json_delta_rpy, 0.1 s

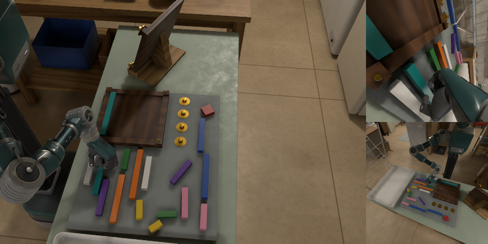R 374 -202 20, -22 -51 -83, 96 2 -27, 8, tips 17 30 106, 18 63 108, 6 43 70, -10 40 62, -21 39 56. Base. Camera 740 -774 1144, -6 59 -81, 99 10 -1

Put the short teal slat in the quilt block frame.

{"arm": {"position": {"x": 0.1, "y": 0.0, "z": 12.0}, "grip": 0.00, "middle": {"middle_x": 0.0, "middle_y": 0.0, "middle_z": -1.7}, "ring": {"ring_x": 0.1, "ring_y": -0.1, "ring_z": -1.4}}}
